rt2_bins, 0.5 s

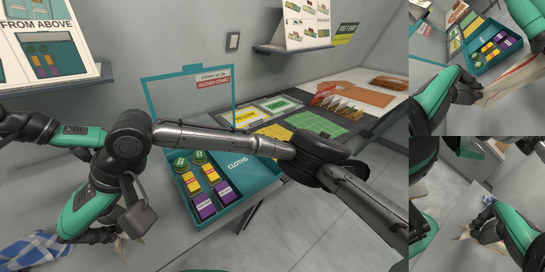R 226 180 177, 0 0 -100, -50 86 0, 0, tips 15 34 124, 24 47 125, 7 47 125, -10 43 56, -22 42 51. L 386 271 180, 0 0 -100, -51 86 0, 0, tips 15 -38 125, 25 -48 125, 3 -48 125, -10 -43 56, -22 -42 51. Base. Head 0 33. Camera 150 0 489, 75 0 -66, 0 -100 0

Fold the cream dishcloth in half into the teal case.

0 128 128 129 128 128 128 255 128 128 128 128 128 128 128 128 128 128 128 128 128 128 128 128 128 129 128 128 128 255 128 128 128 128 128 128 128 128 128 128 128 128 128 128 128 128 128 128 128 128
